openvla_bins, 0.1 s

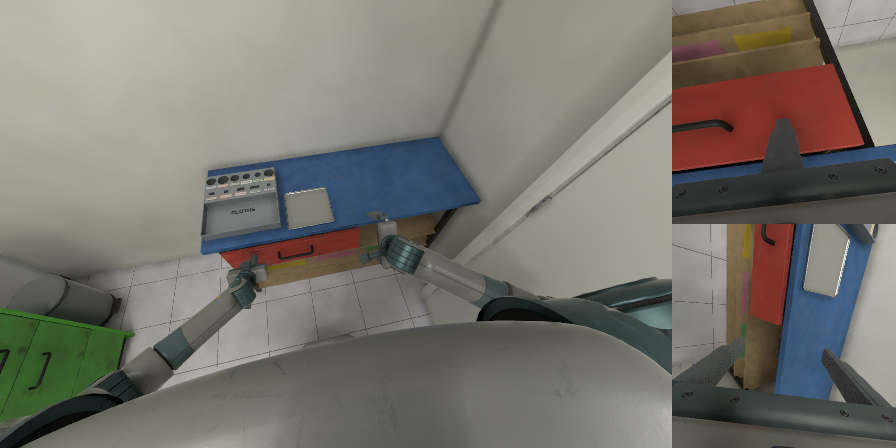R 131 33 819, -13 -16 98, -14 -97 -18, 128. L -330 139 965, -16 -28 95, -98 17 -12, 0. Base. Head -12 58. Camera 1607, 0 -53 -85

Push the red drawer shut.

128 128 128 128 128 128 255 128 127 129 128 128 128 0 128 128 128 128 128
